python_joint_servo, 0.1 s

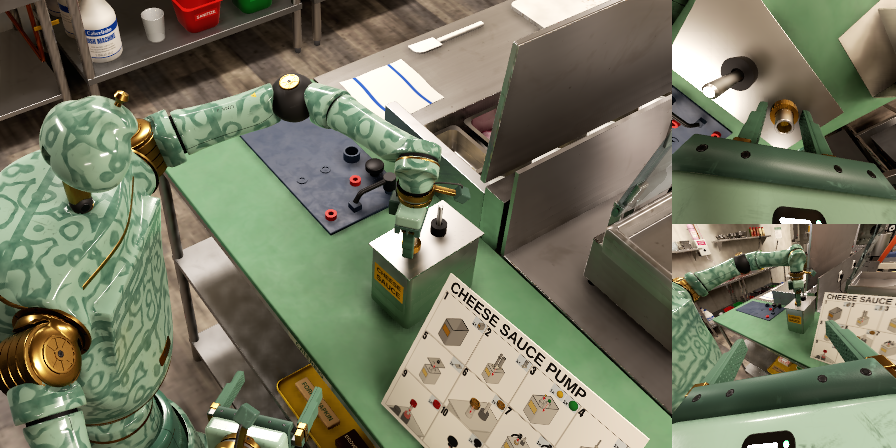R joints 43 46 8 108 -91 103 -72, 436 -249 351, 17 97 -19, 98 -16 11, 110. L joints 110 30 -102 68 -113 108 -7, 593 229 179, 0 0 -100, -15 -99 0, 46. Torso joints 329. Base. Camera 641 -960 1450, -11 69 -72, 99 15 -1
right.servo_j([0.747, 0.794, 0.141, 1.893, -1.597, 1.806, -1.256])
right.gripper.move(0.110)
left.servo_j([1.921, 0.532, -1.779, 1.181, -1.964, 1.894, -0.126])
left.gripper.move(0.046)
torso.move(0.329)
base.move(0.000, 0.000, 0.000)

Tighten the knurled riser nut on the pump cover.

left.servo_j([1.901, 0.533, -1.744, 1.177, -2.001, 1.917, 0.309])
